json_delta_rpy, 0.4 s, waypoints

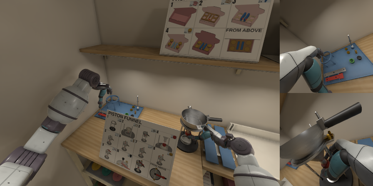R 647 -268 92, 9 88 -47, 99 -11 -1, 38, tips 22 29 153, 30 88 155, 6 87 154. L 781 330 226, -1 7 -100, -100 3 1, 119, tips 22 30 142, 30 -146 143, 5 -146 144. Base. Camera 140 8 695, 85 9 -52, 10 -99 0

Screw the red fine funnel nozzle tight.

{"right": {"position": {"x": -3.3, "y": 3.2, "z": 1.4}, "rotation": {"roll": 0.1, "pitch": -0.4, "yaw": -29.0}, "thumb": {"thumb_x": 0.2, "thumb_y": 0.3, "thumb_z": 0.0}, "index": {"index_x": -0.1, "index_y": -0.2, "index_z": 0.0}, "middle": {"middle_x": 0.0, "middle_y": 0.2, "middle_z": 0.1}}, "left": {"position": {"x": -1.2, "y": 0.7, "z": 1.2}, "rotation": {"roll": 0.0, "pitch": -0.1, "yaw": 0.0}, "thumb": {"thumb_x": -0.6, "thumb_y": -0.3, "thumb_z": -0.3}, "index": {"index_x": 0.0, "index_y": 0.2, "index_z": 0.1}, "middle": {"middle_x": 0.0, "middle_y": 0.2, "middle_z": 0.0}}, "base": {"forward": -0.1, "left": 0.1, "turn_left": 0.0}}
